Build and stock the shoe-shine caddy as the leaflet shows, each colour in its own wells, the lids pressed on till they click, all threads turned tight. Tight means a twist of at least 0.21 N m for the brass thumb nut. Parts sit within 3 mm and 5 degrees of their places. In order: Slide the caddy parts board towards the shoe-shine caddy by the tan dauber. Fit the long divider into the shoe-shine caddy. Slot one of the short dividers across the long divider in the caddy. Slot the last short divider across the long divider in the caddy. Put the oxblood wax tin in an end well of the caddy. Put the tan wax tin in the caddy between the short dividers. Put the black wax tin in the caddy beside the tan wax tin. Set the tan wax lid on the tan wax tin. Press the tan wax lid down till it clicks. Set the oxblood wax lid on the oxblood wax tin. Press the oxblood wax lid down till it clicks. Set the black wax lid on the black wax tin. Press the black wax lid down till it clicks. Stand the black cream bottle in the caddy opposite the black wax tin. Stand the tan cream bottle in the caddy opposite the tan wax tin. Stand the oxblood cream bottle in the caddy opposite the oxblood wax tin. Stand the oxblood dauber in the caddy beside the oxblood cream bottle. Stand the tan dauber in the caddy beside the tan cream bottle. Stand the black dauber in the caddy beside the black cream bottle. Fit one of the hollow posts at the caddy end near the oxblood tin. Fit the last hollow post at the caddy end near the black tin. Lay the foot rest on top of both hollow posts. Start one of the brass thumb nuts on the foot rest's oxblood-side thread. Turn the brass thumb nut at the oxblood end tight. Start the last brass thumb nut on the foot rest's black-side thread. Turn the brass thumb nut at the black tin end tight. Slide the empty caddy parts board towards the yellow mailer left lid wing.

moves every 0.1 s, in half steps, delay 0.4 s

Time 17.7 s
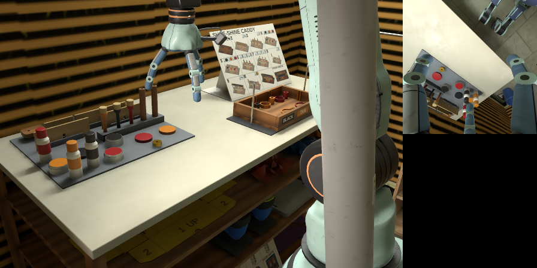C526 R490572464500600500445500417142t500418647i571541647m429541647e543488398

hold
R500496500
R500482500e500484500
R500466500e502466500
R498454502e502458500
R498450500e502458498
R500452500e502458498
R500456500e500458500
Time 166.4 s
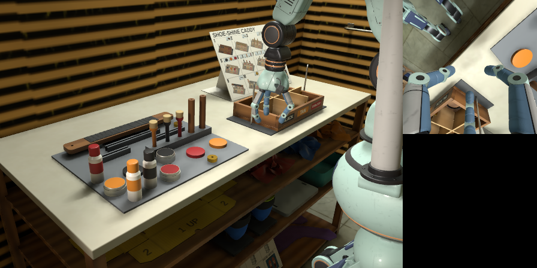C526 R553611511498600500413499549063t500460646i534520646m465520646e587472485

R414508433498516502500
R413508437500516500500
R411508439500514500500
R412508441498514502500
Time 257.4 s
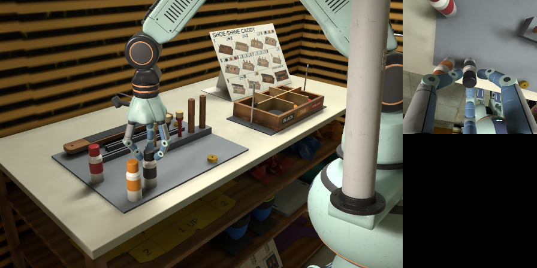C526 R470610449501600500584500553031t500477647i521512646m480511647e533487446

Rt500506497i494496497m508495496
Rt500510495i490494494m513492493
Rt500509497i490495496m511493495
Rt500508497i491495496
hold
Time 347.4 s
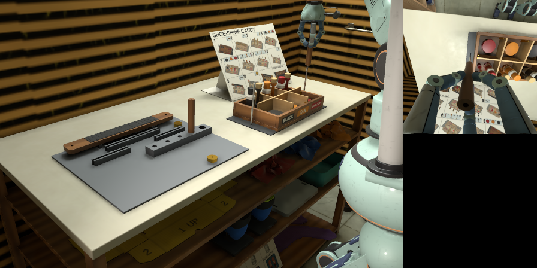C526 R609575613505600500407504463013t500482647i511506646m488507646e611491528

R500508500
R500506500
hold
hold
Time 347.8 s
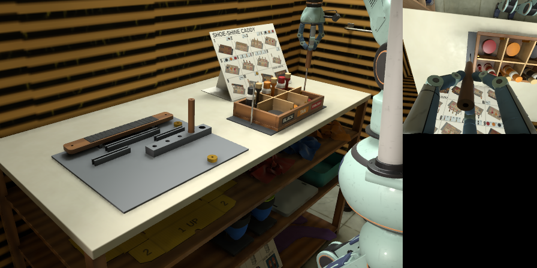C526 R609578613505600500407504463013t500482647i511506646m488507646e611492529

hold
R500514500
R500530500
R500544500
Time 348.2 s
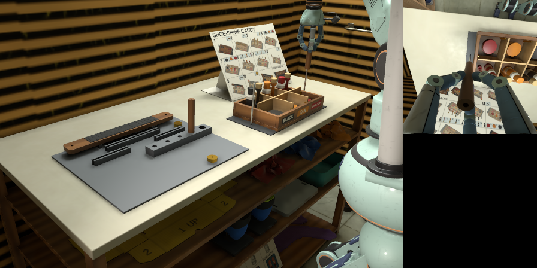C526 R609579613505600500407504463013t500482647i511506646m488507646e611492529

R500552500
R500560500
R500564500
R500564500
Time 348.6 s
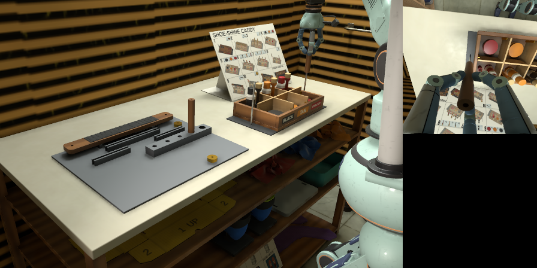C526 R609582613505600500407504463013t500482647i511506646m488507646e611493530

R500562500
R500558500
R500548500
R500540500
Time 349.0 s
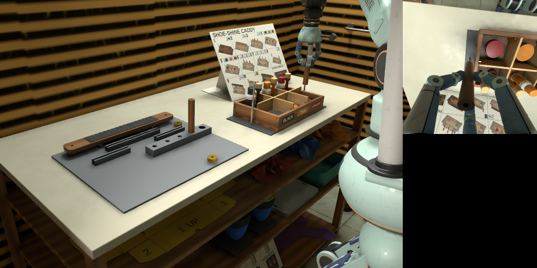C526 R609597613505600500407504463013t500482647i511506646m488506646e610497533

R500532500
R500524500
R500514500t500516492i494490495m508492495
R500508500t500506498i498497499m502496499
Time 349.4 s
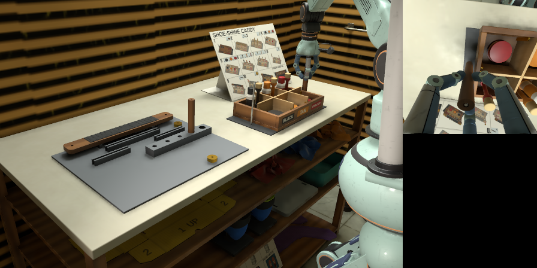C526 R609609613505600500407504463013t500482647i511506646m488506646e610502537

Rt500499500i501500500m499500500
Rt500497500i503501500m497501500
Rt500495500i505502500m495502500
Rt500496499i508504500m494503500
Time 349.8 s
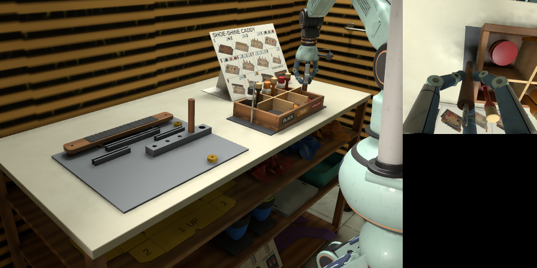C526 R609613613505600500407504463014t500482647i511506646m488507646e610504539

Rt500498499i506504500
Rt500501499
Ri501501500
hold
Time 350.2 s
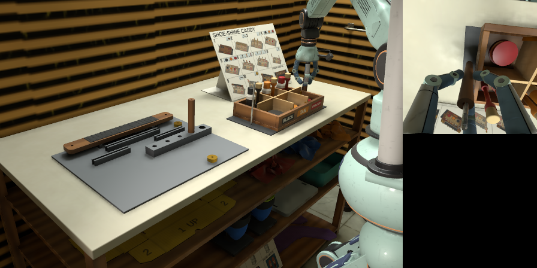C526 R609613613505600500407504463020t500478648i514507646m486508646e610504539

Rt500501500
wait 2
R500482500
R500464500
R500444500
R500432498
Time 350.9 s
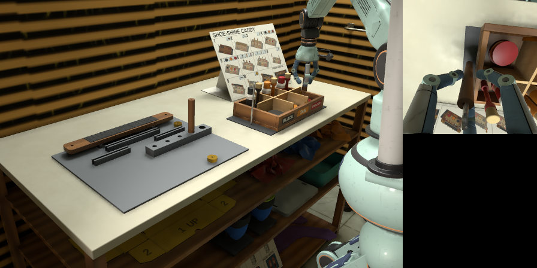C526 R609613613505600500407504463028t500478647i519511646m481511646e610504539

R498422498
R491418494t500498500i501501500m498501500
R475432481
R458450465
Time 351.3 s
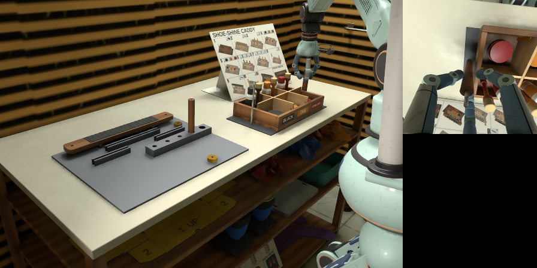C526 R609608613505600500407504463028t500478647i519511646m481511646e610501537

R439470449500502502500i501501500
R425484440
R418496434
R418502432498502502500
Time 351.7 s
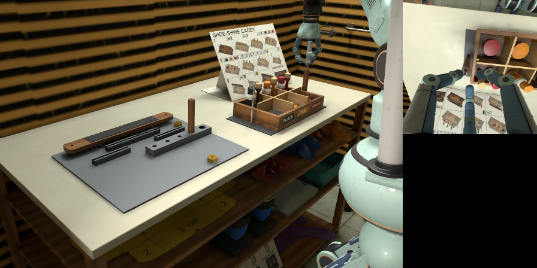C526 R607590611504600500407504464030t500477647i520511646m480511646e609493530

R420504432
R420504434
R418504432500502502500
R418504432
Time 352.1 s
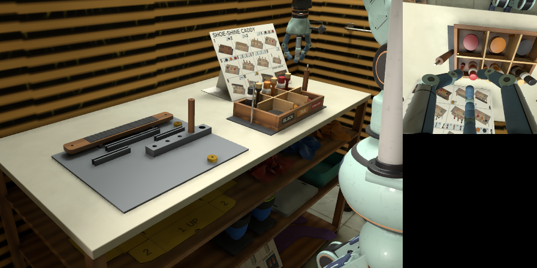C526 R593586600504600501407504464032t500476647i521512647m479512646e604485521

R420504434
R422504435498502502500
R420502434
R418502432
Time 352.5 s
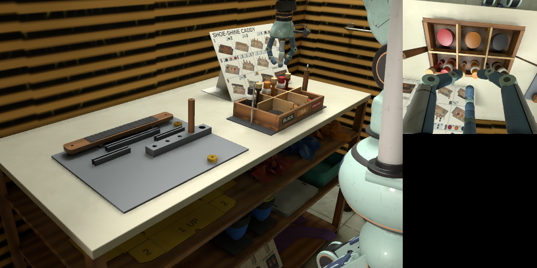C526 R575586585503600500406503465032t500476647i521512647m479512646e598481512

R420504432500500502500
R420504432499502504500
R420504434
R420504434
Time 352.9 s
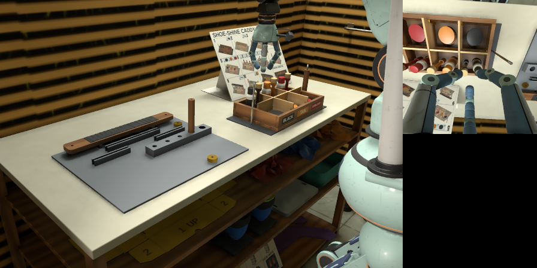C526 R555587569503600500406503467032t500476647i521512647m479512646e592479505

R420504434500502502500
R420504434
R418504432
R418502432498502502500
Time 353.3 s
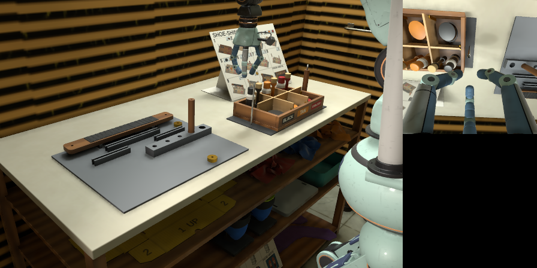C526 R537588554502600500405502468032t500476647i521512647m479512646e587479500

R423504437
R427504440500502502500
R434504445
R442506453
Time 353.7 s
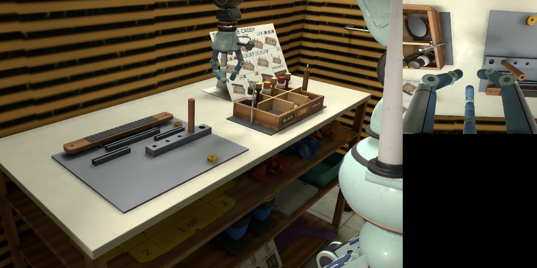C526 R519589539501600500405502469032t500476647i521512647m479512646e579481496

R455512462
R467514473500500502500
R481516484
R489514492
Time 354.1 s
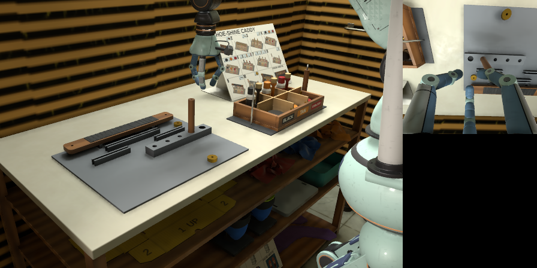C526 R505590527501600500405501470032t500476647i521512647m479512646e571484492

R496510497
hold
R500500500
hold
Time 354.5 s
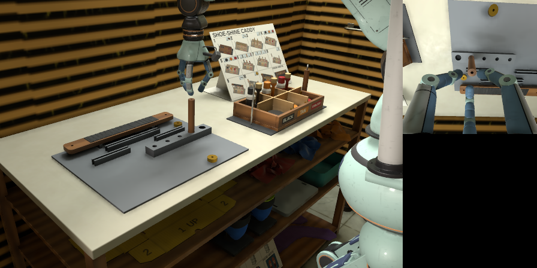C526 R495593520501600500405501470032t500476647i521512647m479512646e566488491

hold
R500516500
R498536500
R498552500
R500558500500500502500
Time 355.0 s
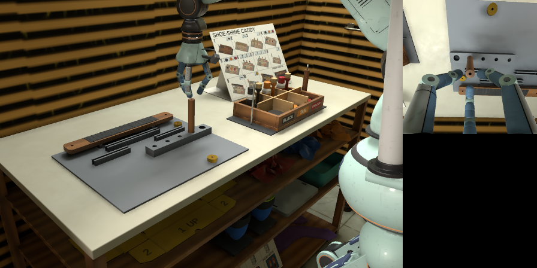C526 R495594519500600500405500470032t500476647i521512647m479512646e565488491

R502556500
R500550500
R500538500
R500526500
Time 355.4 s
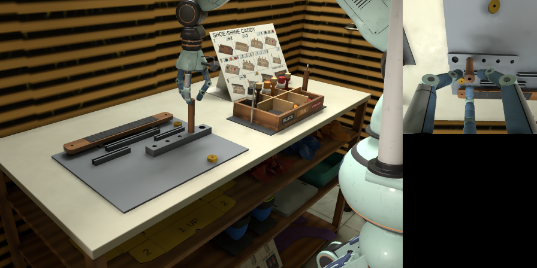C526 R494601519500600500405500470032t500476647i521512647m479512646e563491492

R500512500
R500504500
hold
Rt500505500i496497500m504498500
